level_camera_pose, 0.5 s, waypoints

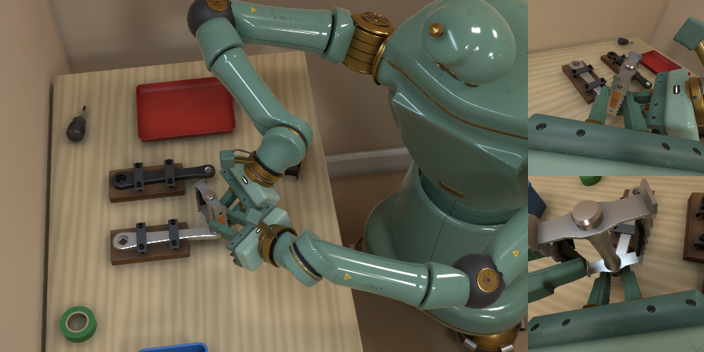R -115 1369 873, -61 71 -36, -52 -2 85, 19. L -104 1307 837, -71 37 60, 64 0 77, 23. Camera 2216, -2 81 58, 100 2 0
R471842468439571464448498585019 L474827459429537560564500577023

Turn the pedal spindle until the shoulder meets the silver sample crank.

R471842467429570491487499599011 L470828459439537570575499566020
